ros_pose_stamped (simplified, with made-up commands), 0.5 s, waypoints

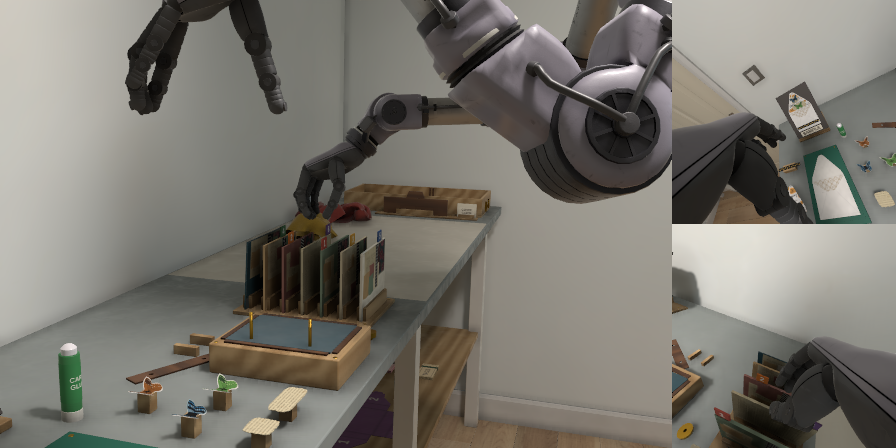R 471 -451 182, 10 35 -93, 96 -28 0, 21, tips 15 29 124, 22 65 125, 5 65 125, -12 65 122, -32 66 110. L 527 210 393, 0 0 -100, -100 0 0, 96, tips 15 12 123, 26 -105 124, 5 -106 125, -16 -106 122, -40 -102 103. Base. Camera 387 899 407, 4 -98 -18, -100 -4 1
right_pose: {position: {x: 0.4713, y: -0.4514, z: 0.1823}, orientation: {x: -0.785, y: -0.591, z: -0.149, w: 0.112}}
right_gripper: {position: 0.0208}
right_thumb: {thumb_x: 0.0153, thumb_y: 0.0291, thumb_z: 0.1243}
right_index: {index_x: 0.0221, index_y: 0.0648, index_z: 0.1253}
right_middle: {middle_x: 0.0050, middle_y: 0.0649, middle_z: 0.1255}
right_ring: {ring_x: -0.0124, ring_y: 0.0650, ring_z: 0.1218}
right_little: {little_x: -0.0320, little_y: 0.0660, little_z: 0.1096}
left_pose: {position: {x: 0.5268, y: 0.2099, z: 0.3935}, orientation: {x: 0.709, y: -0.705, z: 0.002, w: 0.001}}
left_gripper: {position: 0.0960}
left_thumb: {thumb_x: 0.0150, thumb_y: 0.0120, thumb_z: 0.1231}
left_index: {index_x: 0.0259, index_y: -0.1054, index_z: 0.1244}
left_middle: {middle_x: 0.0050, middle_y: -0.1062, middle_z: 0.1253}
left_ring: {ring_x: -0.0161, ring_y: -0.1064, ring_z: 0.1217}
left_little: {little_x: -0.0397, little_y: -0.1020, little_z: 0.1032}
base: {forward: 0.0000, left: 0.0000, turn_left: 0.000}

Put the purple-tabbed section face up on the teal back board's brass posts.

right_pose: {position: {x: 0.4732, y: -0.4439, z: 0.1693}, orientation: {x: -0.788, y: -0.591, z: -0.141, w: 0.105}}
right_gripper: {position: 0.0206}
right_thumb: {thumb_x: 0.0153, thumb_y: 0.0292, thumb_z: 0.1239}
right_index: {index_x: 0.0220, index_y: 0.0649, index_z: 0.1253}
right_middle: {middle_x: 0.0050, middle_y: 0.0640, middle_z: 0.1254}
right_ring: {ring_x: -0.0128, ring_y: 0.0656, ring_z: 0.1218}
right_little: {little_x: -0.0319, little_y: 0.0666, little_z: 0.1096}
left_pose: {position: {x: 0.5267, y: 0.2098, z: 0.3934}, orientation: {x: 0.709, y: -0.705, z: 0.002, w: 0.001}}
base: {forward: 0.0001, left: -0.0001, turn_left: 0.000}
